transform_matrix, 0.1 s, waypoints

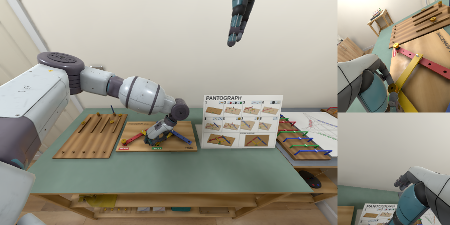R 689 -14 528, 0 0 -100, 99 -11 0, 119, tips 21 -14 152, 30 130 154, 6 130 155. L 543 225 37, 1 0 -100, 69 -73 1, 10, tips 25 -36 133, 27 -78 134, 9 -56 78. Base. Camera 210 30 570, 72 27 -63, 35 -94 0
right matrix: 0.111 0.994 -0.001 0.689 0.994 -0.111 -0.003 -0.014 -0.003 -0.001 -1.000 0.528; gripper: 0.119; thumb: 0.021 -0.014 0.152; index: 0.030 0.130 0.154; middle: 0.006 0.130 0.155
left matrix: 0.725 0.689 0.010 0.543 0.689 -0.725 -0.004 0.225 0.005 0.009 -1.000 0.037; gripper: 0.010; thumb: 0.025 -0.036 0.133; index: 0.027 -0.078 0.134; middle: 0.009 -0.056 0.078
base: 0.000 0.000 0.000

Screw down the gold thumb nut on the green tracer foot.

right matrix: 0.103 0.995 0.001 0.689 0.995 -0.103 -0.002 -0.013 -0.002 0.001 -1.000 0.528
left matrix: 0.722 0.692 0.013 0.543 0.692 -0.722 -0.003 0.225 0.007 0.011 -1.000 0.035; thumb: 0.025 -0.036 0.132; middle: 0.009 -0.055 0.079
